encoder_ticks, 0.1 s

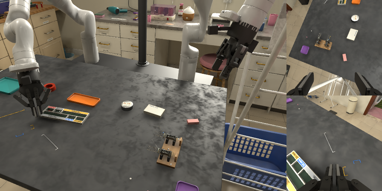R joints -4 51 -30 86 -7 16 47, 710 -66 64, 41 48 -77, 76 -65 0, 6. L joints -26 15 20 96 -30 71 125, 454 515 242, 30 -26 -92, -91 -37 -19, 85. Camera 1084 545 536, -75 -35 -56, -43 90 1
1998,2623,1712,3023,1965,2230,2587,6,1750,2217,2274,3137,1705,2861,3474,85

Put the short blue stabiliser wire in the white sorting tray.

2042,2648,1765,2903,1969,2374,2601,8,1749,2218,2274,3137,1704,2862,3475,85
